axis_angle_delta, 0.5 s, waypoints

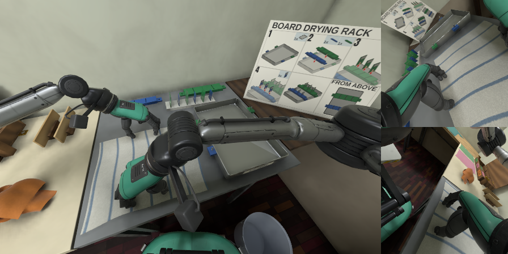R 290 114 16, 0 0 -100, -29 96 0, 62, tips 15 8 125, 24 85 126, 6 86 125, -10 40 66, -22 40 60. L 488 176 15, -1 0 -100, -30 95 0, 62, tips 15 -8 124, 24 -85 126, 6 -85 125, -10 -40 66, -22 -39 60. Base. Head 1 32. Camera 214 2 371, 65 2 -76, 2 -100 -1

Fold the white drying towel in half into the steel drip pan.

right position: 0.0 0.0 -0.4; thumb: 0.0 0.0 0.0; index: 0.0 0.0 0.0; middle: 0.0 0.0 0.0; ring: 0.0 0.0 0.1; little: 0.0 0.0 0.0
left position: 0.0 0.1 -0.4; gripper: 6.2; thumb: 0.0 0.0 0.0; index: 0.0 0.1 0.0; middle: 0.1 0.0 0.0; ring: 0.0 0.0 0.0; little: 0.0 0.0 0.1
base: 0.0 0.0 0.0
